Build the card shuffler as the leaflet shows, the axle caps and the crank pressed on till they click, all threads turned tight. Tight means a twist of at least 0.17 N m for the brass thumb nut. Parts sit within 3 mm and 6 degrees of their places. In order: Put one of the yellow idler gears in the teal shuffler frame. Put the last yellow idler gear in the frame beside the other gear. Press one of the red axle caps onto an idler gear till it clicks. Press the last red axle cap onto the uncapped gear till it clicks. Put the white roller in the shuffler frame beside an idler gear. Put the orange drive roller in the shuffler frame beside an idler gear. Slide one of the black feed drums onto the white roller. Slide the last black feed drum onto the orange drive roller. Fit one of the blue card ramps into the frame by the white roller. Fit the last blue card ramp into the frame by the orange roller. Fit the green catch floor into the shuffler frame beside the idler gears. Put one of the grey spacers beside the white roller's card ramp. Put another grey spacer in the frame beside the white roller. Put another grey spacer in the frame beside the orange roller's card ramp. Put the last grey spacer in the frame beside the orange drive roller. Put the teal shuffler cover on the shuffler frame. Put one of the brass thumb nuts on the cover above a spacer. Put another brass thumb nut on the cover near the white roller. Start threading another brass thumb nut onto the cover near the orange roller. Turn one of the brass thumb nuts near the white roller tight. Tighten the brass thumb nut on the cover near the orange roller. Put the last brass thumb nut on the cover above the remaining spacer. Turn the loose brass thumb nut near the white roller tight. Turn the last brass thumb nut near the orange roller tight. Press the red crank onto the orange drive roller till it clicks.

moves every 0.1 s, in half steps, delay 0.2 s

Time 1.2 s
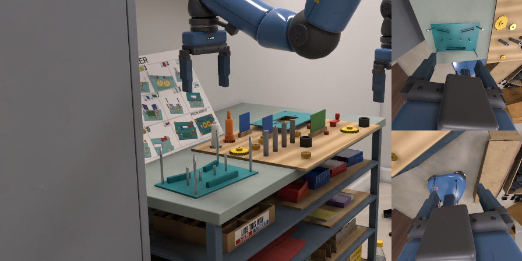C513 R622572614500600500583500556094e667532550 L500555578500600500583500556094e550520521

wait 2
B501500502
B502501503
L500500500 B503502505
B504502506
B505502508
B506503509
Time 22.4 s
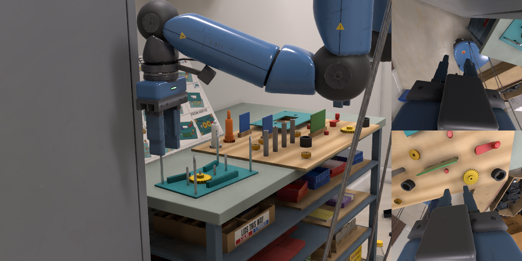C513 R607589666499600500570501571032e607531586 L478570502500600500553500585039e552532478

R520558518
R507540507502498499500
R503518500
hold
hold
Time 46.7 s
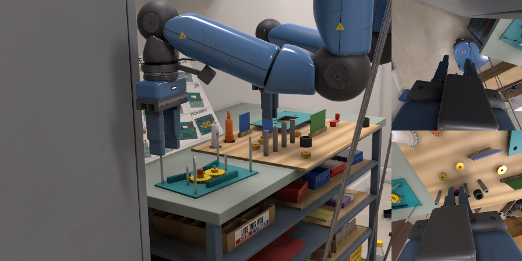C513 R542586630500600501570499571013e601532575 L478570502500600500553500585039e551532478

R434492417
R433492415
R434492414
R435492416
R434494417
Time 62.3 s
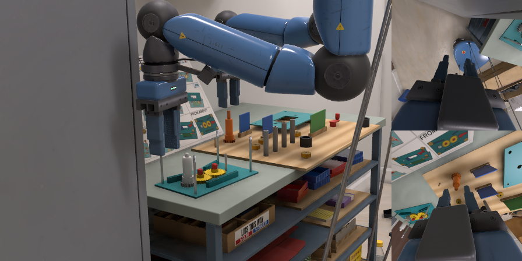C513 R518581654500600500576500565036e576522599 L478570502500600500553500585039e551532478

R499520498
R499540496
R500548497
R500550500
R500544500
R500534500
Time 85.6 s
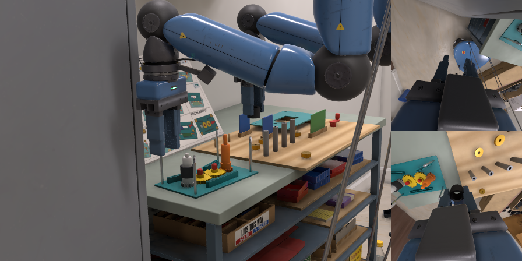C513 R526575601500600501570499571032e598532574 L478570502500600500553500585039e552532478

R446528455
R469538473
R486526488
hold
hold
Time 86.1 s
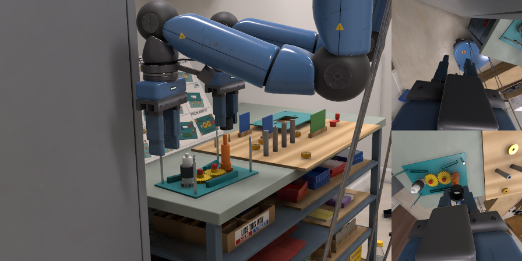C513 R511581589500600500570500571032e589530574 L478570502500600500553500585039e551532478

hold
R500516500
R500530500
R501530502
R501526502
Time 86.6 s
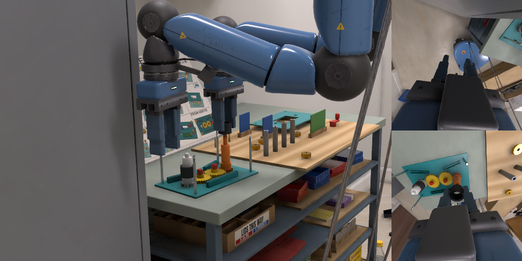C513 R511584589500600500570500571032e589530574 L478570502500600500553500585039e552532478

R500520500
R502516499
R502520499
R500528500
R498536501
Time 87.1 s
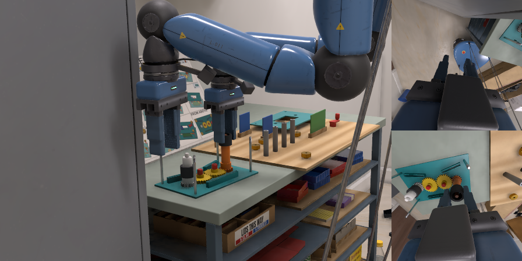C513 R511590589500600500570500571032e590530574 L478570502500600500553500585039e552532478

R500538500
R500534500
R500526500
R502512499
R502502499
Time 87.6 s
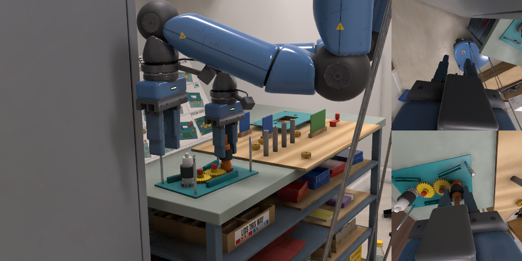C513 R511600589500600500570500571032e589530574 L478570502500600500553500585039e552532478

hold
hold
R500500500500500500511
hold
hold
hold
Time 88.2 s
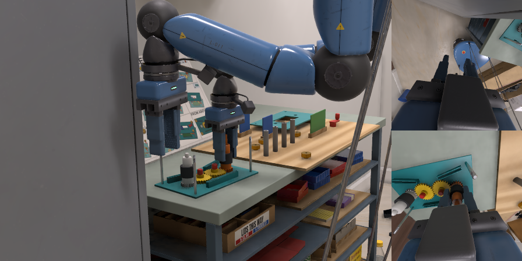C513 R511601589500600500570500571034e589530574 L478570502500600500553500585039e552532478

R500484500
R500458500
R501434502
R502418503
R508428514500492500500
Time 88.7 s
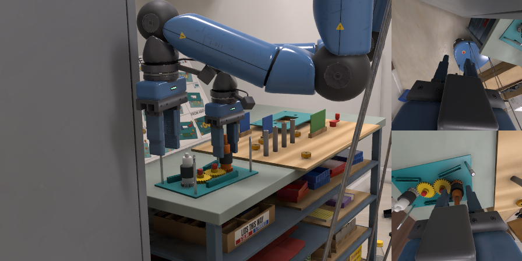C513 R511595589500600500570500571043e590530574 L478570502500600500553500585039e552532478

R517456534500478500500
R523482550500468497500
R527494555500462497500
R528498554500462500500
R528502554500464500500
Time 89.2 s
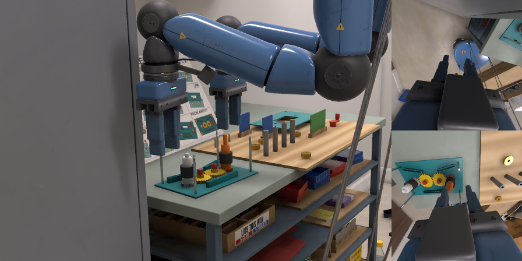C513 R515581597500600500556500583043e592531575 L478570502500600500553500585039e551532478

R527502552502464499500
R527502552502464499500
R527502552500464500500
R527502552500462500500
R527504552502462499500
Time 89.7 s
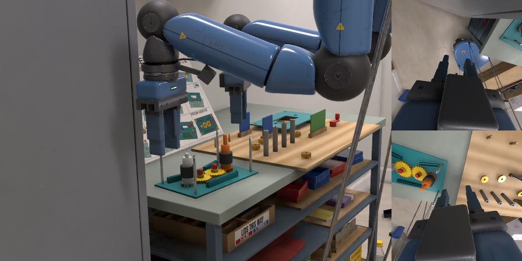C513 R523582612500600500523500597043e594531577 L478570502500600500553500585039e552532478

R525504553503464500500
R525502553500464500500
R527502552500464500500
R527504552502464499500
R527504552502462499500
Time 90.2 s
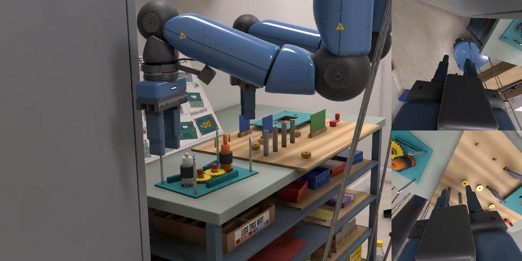C513 R530583627500600499487501599043e595531580 L478570502500600500553500585039e552532478

R527502552500462500500
R527502552500464500500
R527502552503464500500
R527504552502464499500
R527504552500464500500
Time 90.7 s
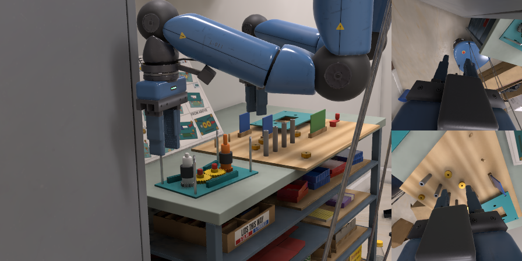C513 R538584641500600500453500588043e594530584 L478570502500600500553500585039e552532478

R527506552500462500500
R526510550502466499500
R524514547502470499500
R518514532500478500500
R508506514
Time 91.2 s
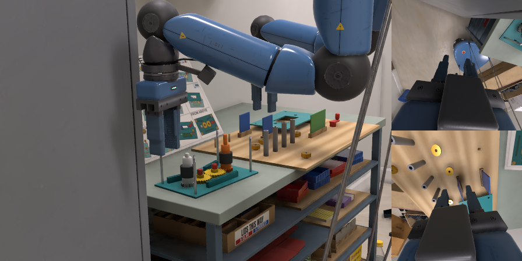C513 R545586655500600500426500568043e592528591 L478570502500600500553500585039e552532478

hold
hold
hold
hold
R500516500500500500474
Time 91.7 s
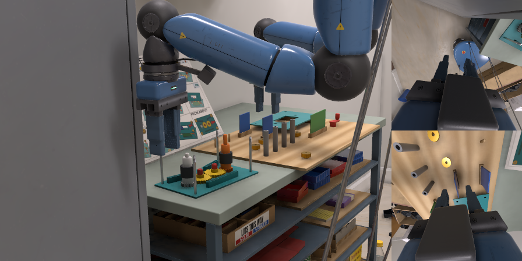C513 R547588658500600500422500562043e592528592 L478570502500600500553500585039e552532478

R499532498500498500500
R499536498
R500528500
R500516500
hold
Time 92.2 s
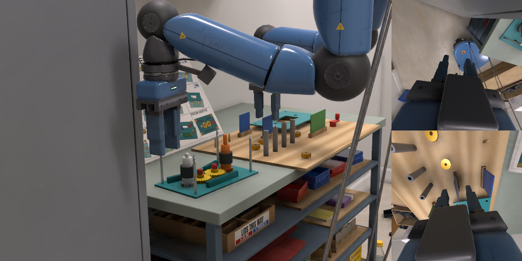C513 R547594658500600500421501562043e592528593 L478570502500600500553500585039e552532478

hold
hold
hold
hold
R500498500500500500483
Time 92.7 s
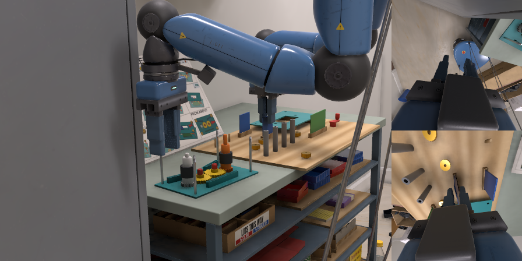C513 R547595658500600500421500562017e591528593 L478570502500600500553500585039e552532478

hold
hold
R500500500
R500490500
R500474500
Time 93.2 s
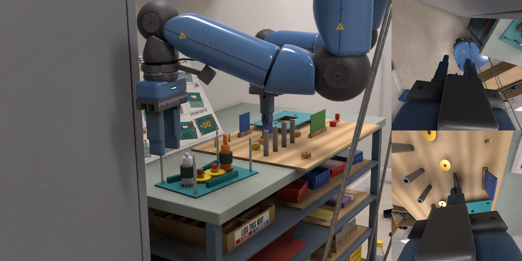C513 R547595658500600500421500562002e591528593 L478570502500600500553500585039e552532478

R495456493
R486440480
R470442458500504500500
R452458436500508500500
R441472424500508500500
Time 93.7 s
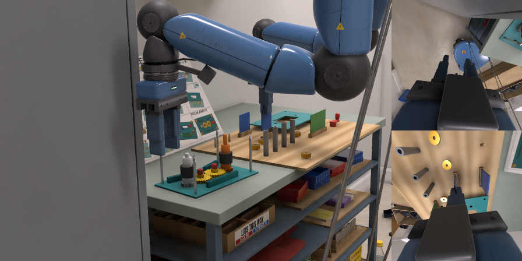C513 R544584655500600500422500562002e592529590 L478570502500600500553500585039e551532478

R438478419498508501500
R436480418498510501500
R436480418498510501500
R439480418497508500500
R438480419498508501500
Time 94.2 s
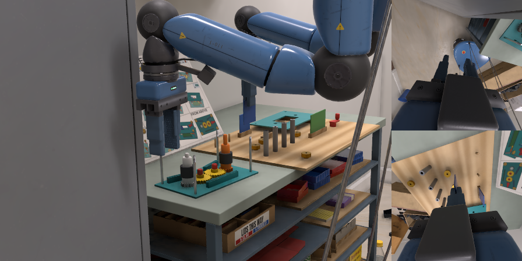C513 R528577634500600501427499569002e590529583 L478570502500600500553500585039e551532478

R436480418500510500500
R436480418500510500500
R438480419498510501500
R438480419498510501500
R438480419498508501500
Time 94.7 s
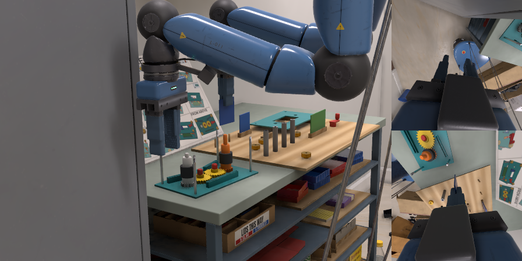C513 R511571611500600501434499575002e582528580 L478570502500600500553500585039e552532478

R438480419498508501500
R438484419498510501500
R436492418500510500500
R440514422500508500500
R448544434498506501500
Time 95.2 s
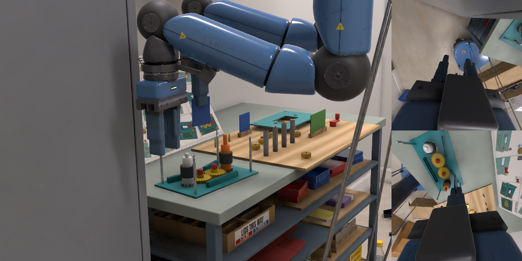C513 R493567588500600501441499581002e569524575 L478570502500600500553500585039e552532478

R461570449498506501500
R475584469
R487582485
R497568495
R500544500
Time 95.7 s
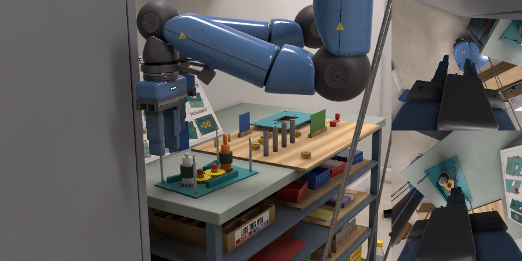C513 R482583574501600500445500583002e561520571 L478570502500600500553500585039e551532478

R501518502
hold
hold
R503504500
R501510502
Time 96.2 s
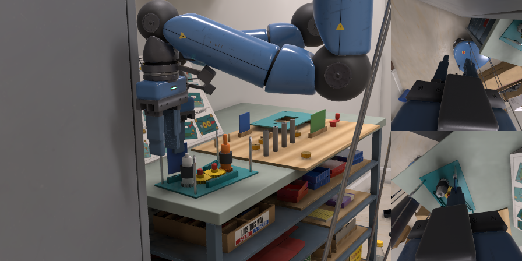C513 R482591573500600500445500583002e561520572 L478570502500600500553500585039e552532478

R501512502
R500514500
R500520500
R500522500
R502514499
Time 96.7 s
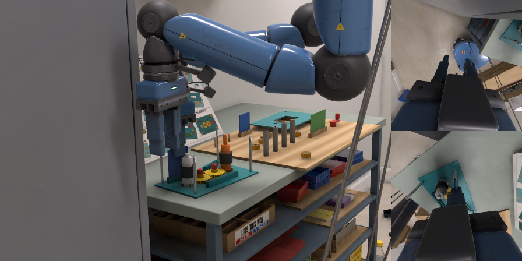C513 R482594574500600500445500583002e560519572 L478570502500600500553500585039e552532478

hold
hold
hold
R503504500499500498515
hold
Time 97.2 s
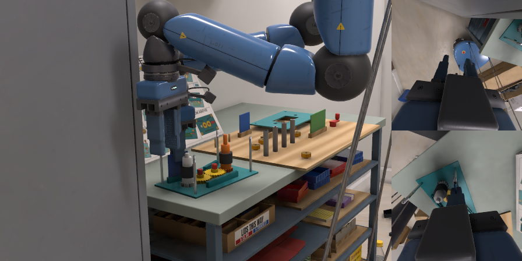C513 R482596573500600500445499583002e560519572 L478570502500600500553500585039e552532478

hold
hold
R500502500
hold
R500484500
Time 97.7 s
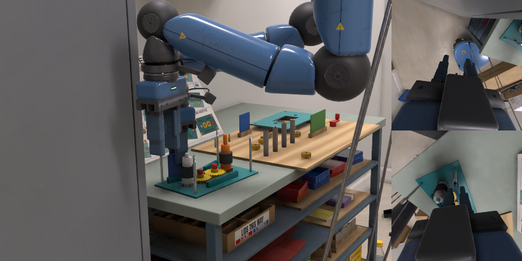C513 R482597574500600500445500583017e559519572 L478570502500600500553500585039e552532478

R501458502
R511450522500498500500
R531460557500496500500
R545474584500492500500
R547486594500492500500
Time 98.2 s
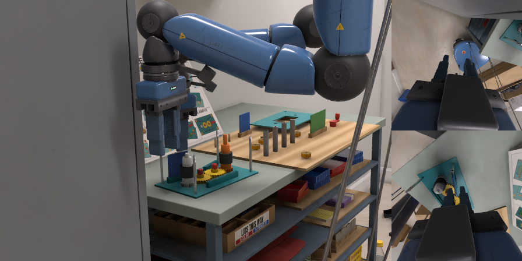C513 R485588579500600500444500583017e564522574 L478570502500600500553500585039e551532478

R548492596500492500500
R548494596502490499500
R550494595502490499500
R549494593500492500500
R549496593502492499500
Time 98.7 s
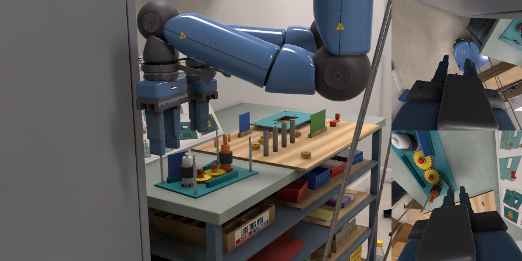C513 R498585606500600500436500577017e574526581 L478570502500600500553500585039e551532478

R547494594502490499500
R547494594500490500500
R547494594500492500500
R547494594502492499500
R547494594502492499500
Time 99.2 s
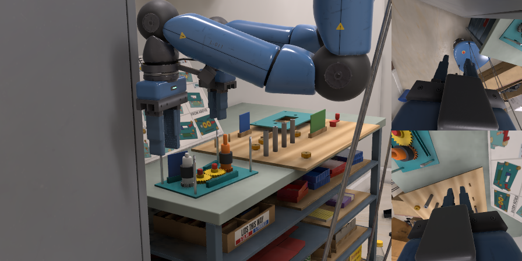C513 R512583632499600499430500572017e579526589 L478570502500600500553500585039e552532478

R547494594502492499500
R547496594502490499500
R546500592502490499500
R547506590500492500500
R539514575501494502500
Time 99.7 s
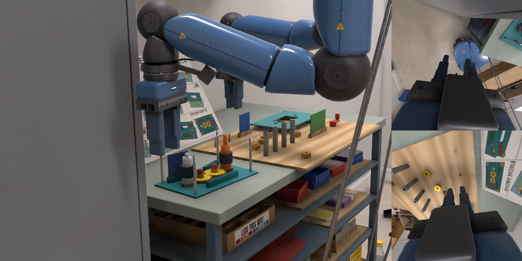C513 R525583658500600500424500565017e579523600 L478570502500600500553500585039e552532478

R527526552503496500500
R515524528
R506510508
R501500502
hold
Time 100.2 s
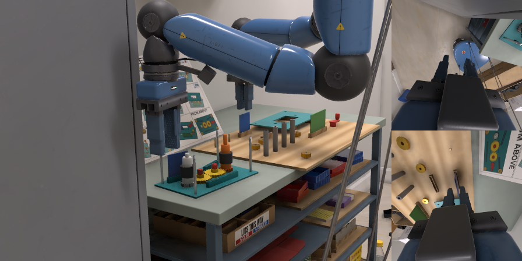C513 R532588671500600500422500562017e579520607 L478570502500600500553500585039e552532478

hold
R500518500
R500534500
R498536501500498500500
R498528501
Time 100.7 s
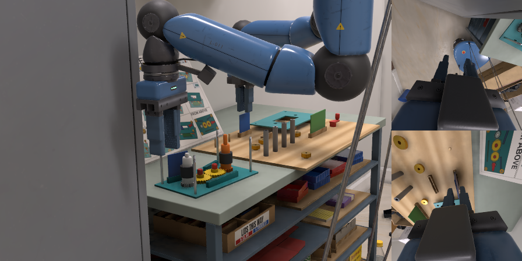C513 R532592671500600500422500562017e579519607 L478570502500600500553500585039e551532478

R499516498
R500504497
hold
hold
R500500500500500500483
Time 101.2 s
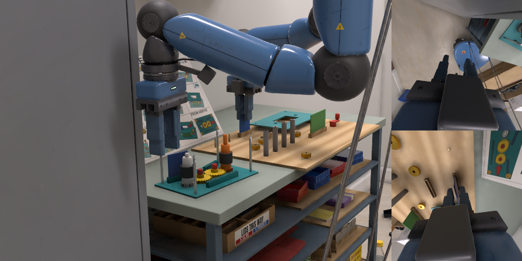C513 R531595671500600500421500562017e578519608 L478570502500600500553500585039e552532478

hold
hold
hold
hold
hold
R502496499
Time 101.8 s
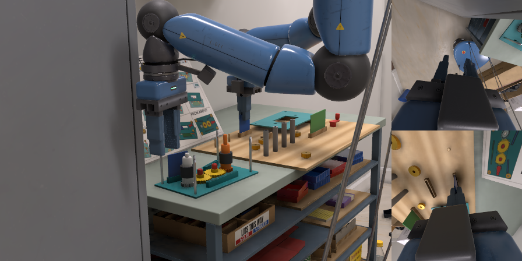C513 R531596671500600500421500562002e578519608 L478570502500600500553500585039e552532478

R502482499
R500464497
R494444485
R486434466
R476444436499498498500
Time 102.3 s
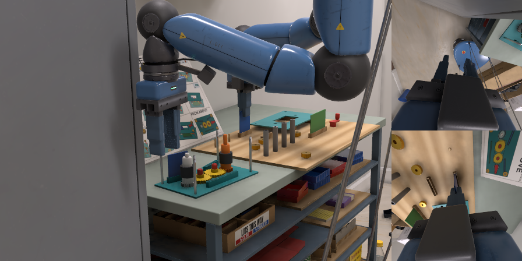C513 R531590670500600501421499562002e579520606 L478570502500600500553500585039e551532478

R466460411497496500500
R462470402497496500500
R463474399500496500500
R463476399500496500500
R462474402497496500500
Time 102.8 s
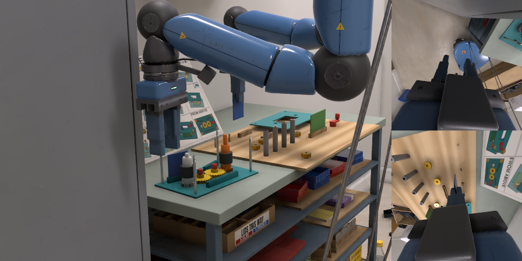C513 R523577649500600501420500560002e581526593 L478570502500600500553500585039e551532478

R462472402497496500500
R463474399498496501500
R461474400498496501500
R462474402499496498500
R462474402499496498500
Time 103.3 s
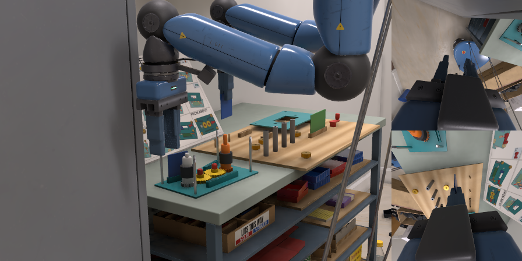C513 R513570622500600501418499557002e581528583 L478570502500600500553500585039e551532478

R463482403498496501500
R469520419
R477562440
R487588465500498500500
R493596483
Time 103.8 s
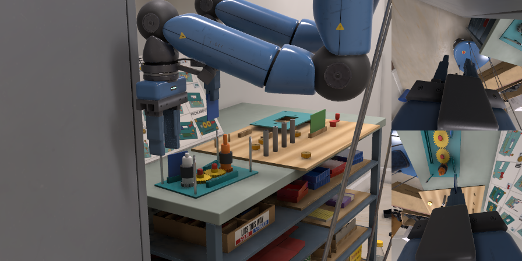C513 R503569597500600500416500555002e579527577 L478570502500600500553500585039e551532478

R498584494
R499562498
R500534500
hold
hold
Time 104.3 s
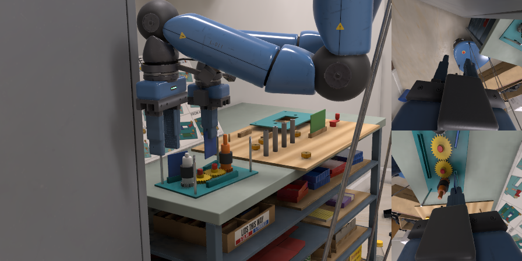C513 R502590594500600500416500554002e580528576 L478570502500600500553500585039e552532478

hold
R500504500
R500508500
R500512500
R500514500
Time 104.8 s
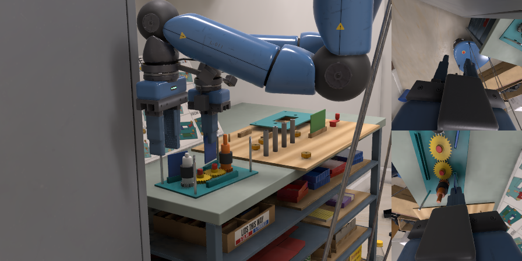C513 R502592594500600501416500554002e580528576 L478570502500600500553500585039e552532478

R500518500
R500522500
R500514500
hold
R503502500
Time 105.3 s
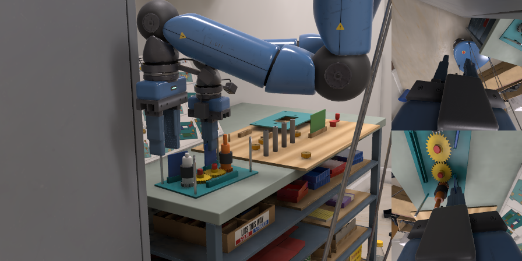C513 R502596594500600500416500554002e579528577 L478570502500600500553500585039e552532478

hold
R500502500499500498515
hold
R502502499500500500500
hold
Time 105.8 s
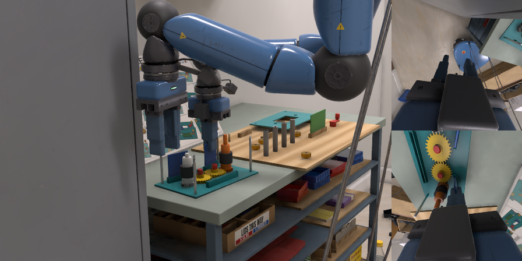C513 R502596594500600500416500554007e579528577 L478570502500600500553500585039e552532478

R500494500
R500470500
R505446504
R525434521
R547434542500502500500
